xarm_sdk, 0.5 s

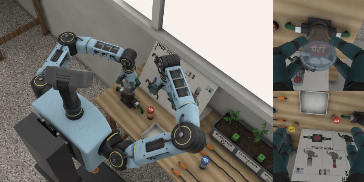R 403 -176 342, 0 0 -100, 0 100 0, 109, tips 19 -62 131, 19 63 131, -19 63 131, -19 -63 131. L 444 78 149, 0 0 -100, -4 100 0, 39, tips 19 27 130, 19 -28 131, -19 -27 131, -19 27 131. Base. Camera -250 -578 1444, 44 38 -82, 66 -75 0
right.set_servo_cartesian([402.5, -175.5, 341.6, -180.0, -0.1, 180.0])
right.set_gripper_position(830)
right.move_thumb(18.6, -62.4, 131.4)
right.move_index(18.6, 62.9, 131.5)
right.move_middle(-18.6, 62.9, 131.5)
right.move_ring(-18.6, -62.8, 131.5)
left.set_servo_cartesian([443.9, 78.1, 149.2, 179.9, 0.0, -177.7])
left.set_gripper_position(296)
left.move_thumb(18.8, 27.4, 130.2)
left.move_index(18.6, -27.8, 130.6)
left.move_middle(-18.6, -27.5, 130.8)
left.move_ring(-18.6, 27.3, 130.7)
base.move(0.0, 0.0, 0.0)

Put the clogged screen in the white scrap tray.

right.set_servo_cartesian([413.5, -110.2, 308.6, -179.9, -0.3, 188.1])
right.set_gripper_position(512)
right.move_thumb(18.6, -39.8, 131.4)
right.move_index(18.6, 41.3, 131.5)
right.move_middle(-18.6, 41.3, 131.5)
right.move_ring(-18.6, -41.3, 131.5)
left.set_servo_cartesian([440.3, 97.2, 241.8, 179.9, 0.0, -177.8])
left.set_gripper_position(182)
left.move_thumb(18.2, 12.6, 126.1)
left.move_index(18.6, -4.1, 123.0)
left.move_middle(-18.6, -4.4, 123.7)
left.move_ring(-18.6, 4.3, 123.7)
base.move(0.0, 0.1, 0.0)
